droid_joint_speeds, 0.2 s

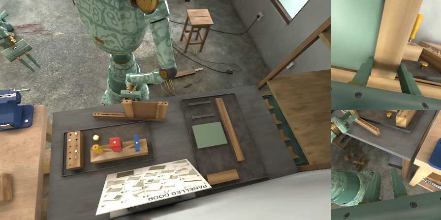R joints 72 57 -96 99 -73 47 -77, 435 -171 206, 6 70 -71, 99 -12 -3, 22. L joints 20 36 -95 87 74 136 81, 329 305 68, 86 51 -2, 51 -86 0, 49. Torso joints 471. Base. Camera 622 601 961, -42 -13 -90, -51 85 11

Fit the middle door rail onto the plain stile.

[0.00, 0.01, 0.00, 0.01, 0.00, 0.00, 0.00, 0.80, -0.05, -0.02, 0.10, -0.01, -0.18, 0.10, -0.16, 0.64, 0.000, 0.000, 0.000, 0.00]
